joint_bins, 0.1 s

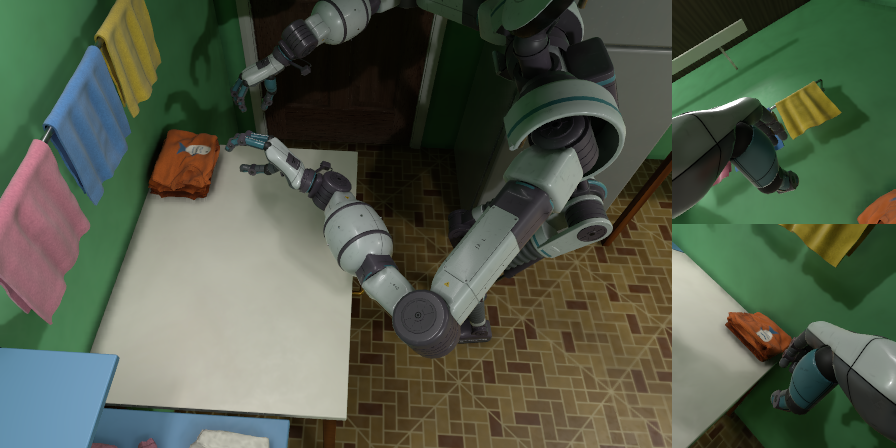R joints 100 55 -78 103 -131 46 -141, 839 -203 920, 21 8 -97, 91 34 23, 45, tips 21 25 153, 30 91 155, 6 91 155. L joints 85 51 -80 116 -56 -62 108, 808 124 1033, 96 -12 -25, -24 7 -97, 62, tips 21 -17 154, 30 -99 155, 6 -99 155. Torso joints 416. Base. Camera 523 997 1963, 2 -59 -81, -100 -6 1

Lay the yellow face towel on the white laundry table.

128 128 128 128 128 128 128 97 128 128 128 128 128 128 128 128 128 127 127 128 127 123 127 130 133 128 128 128 128 128 128 128 128 128 128 128 128 128
